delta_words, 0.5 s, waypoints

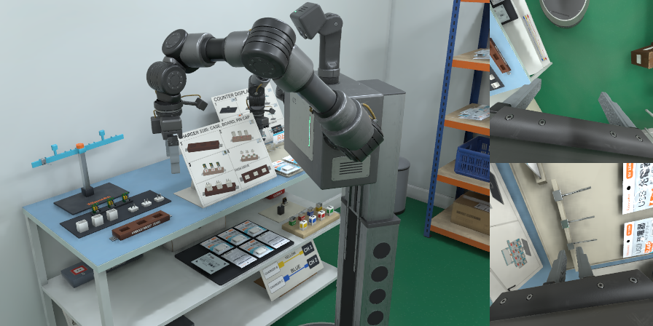R 44 817 2299, 0 100 0, 69 0 -72, 20. L -191 471 1195, 0 100 0, 23 0 -97, 110. Base. Camera 1703, -1 38 93, 100 2 0

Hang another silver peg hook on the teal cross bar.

R left 3 down 41 tipright 1 L right 0 B500500500
